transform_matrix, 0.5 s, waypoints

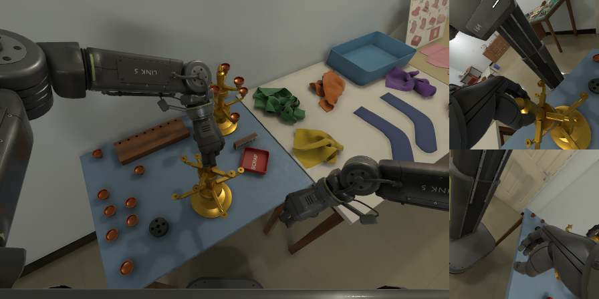R 293 -181 182, 0 0 -100, -26 97 0, 20, tips 13 23 105, 20 56 105, 5 56 106, -8 34 55, -18 33 50. L 428 48 267, 0 0 -100, 93 37 -1, 21, tips 14 -21 104, 20 -55 105, 5 -55 105, -9 -35 47, -18 -35 43. Base. Head 0 54. Camera 127 0 730, 58 0 -81, 0 -100 0
right matrix: -0.965 -0.262 0.004 0.293 -0.262 0.965 0.000 -0.181 -0.004 -0.001 -1.000 0.182; gripper: 0.020; thumb: 0.013 0.023 0.105; index: 0.020 0.056 0.105; middle: 0.005 0.056 0.106; ring: -0.008 0.034 0.055; little: -0.018 0.033 0.050
left matrix: -0.367 0.930 -0.004 0.428 0.930 0.367 -0.004 0.048 -0.002 -0.005 -1.000 0.267; gripper: 0.021; thumb: 0.014 -0.021 0.104; index: 0.020 -0.055 0.105; middle: 0.005 -0.055 0.105; ring: -0.009 -0.035 0.047; little: -0.018 -0.035 0.043
base: 0.000 0.000 0.000
head: 0.001 0.950

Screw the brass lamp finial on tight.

right matrix: -0.965 -0.262 0.004 0.293 -0.262 0.965 0.000 -0.182 -0.004 -0.001 -1.000 0.182; gripper: 0.021; middle: 0.005 0.056 0.105
left matrix: -0.368 0.930 -0.002 0.429 0.930 0.368 0.000 0.047 0.000 -0.002 -1.000 0.268; gripper: 0.035; thumb: 0.014 -0.014 0.104; index: 0.020 -0.063 0.105; middle: 0.006 -0.063 0.105; ring: -0.008 -0.035 0.048
head: 0.003 0.949
